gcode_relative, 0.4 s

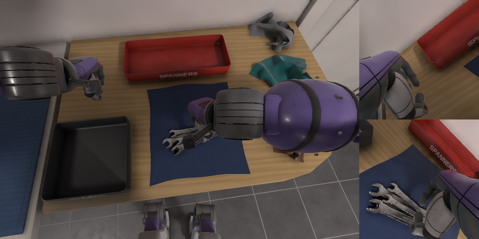R 325 -53 46, -20 -7 -98, 92 33 -21, 5, tips 18 32 106, 18 62 108, 6 43 74, -10 41 66. L 431 215 87, 0 0 -100, -100 -5 0, 6, tips 18 -32 107, 18 -62 108, 6 -44 74, -10 -40 66. Base. Head 0 66. Camera 159 0 495, 41 0 -91, 0 -100 0

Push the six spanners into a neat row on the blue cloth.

T1 G91 G1 X35.0 Y-62.5 Z28.6 A1.0 B-3.3 C-5.4 S5.5
